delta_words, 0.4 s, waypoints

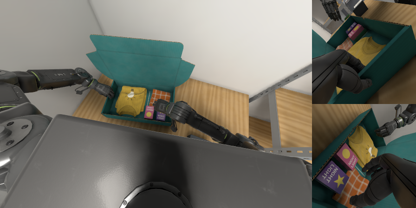R 40 549 216, 23 90 37, -94 10 33, 56, tips 13 5 105, 18 73 105, 3 74 105, -10 75 102, -23 76 91. L -316 625 327, 4 100 -1, -97 4 25, 5, tips 13 -31 104, 18 -49 105, 3 -49 104, -11 -48 103, -23 -46 92. Base. Camera 1490, 0 91 41, 100 0 0

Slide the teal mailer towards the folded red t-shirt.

R right 40 up 15 near 2 tipaway 0 close 3t500501500i500499500m500499500r500498500l500499501 L right 33 near 12 cw 1 close 5t500486494i500507498m501503498r501503499l500501499 B500500500
